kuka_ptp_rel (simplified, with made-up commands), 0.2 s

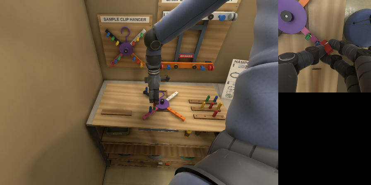R joints -36 135 14 126 -50 19 8, 557 -431 986, -15 1 -99, -79 60 13, 0, tips 0 -8 175, 15 16 178, -15 1 174. Torso joints 722. Base. Head -32 41. Camera 139 -64 1545, 63 -39 -67, -53 -85 0

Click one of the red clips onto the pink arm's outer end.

PTP_REL {A1 -5.06, A2 1.07, A3 5.61, A4 -0.97, A5 -1.25, A6 -0.17, A7 -1.02}
